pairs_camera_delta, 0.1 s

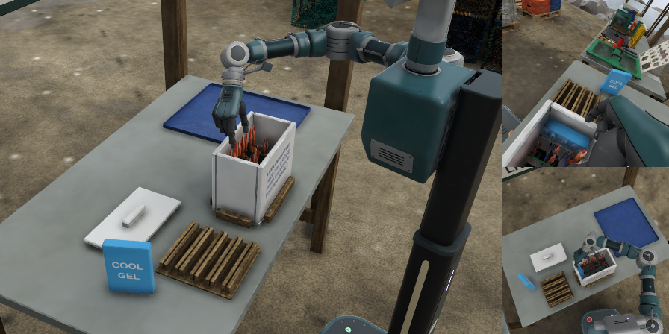R -32 -86 1511, 21 83 51, -39 55 -74, 46, tips 15 6 125, 15 89 125, 6 43 75, -10 40 66, -22 39 60. Base. Camera 1063, 4 -81 -58

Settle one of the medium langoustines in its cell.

position x=+14 y=-19 z=+33 rotation rx=-2.4 ry=+0.4 rz=+0.2 grip=-15 thumb thumb_x=+0 thumb_y=+12 thumb_z=+0 index index_x=+0 index_y=-11 index_z=+0 middle middle_x=+0 middle_y=+0 middle_z=+0 ring ring_x=+0 ring_y=+0 ring_z=+0 little little_x=+0 little_y=+0 little_z=+0 | base forward=+0 left=+0 turn_left=+0.0
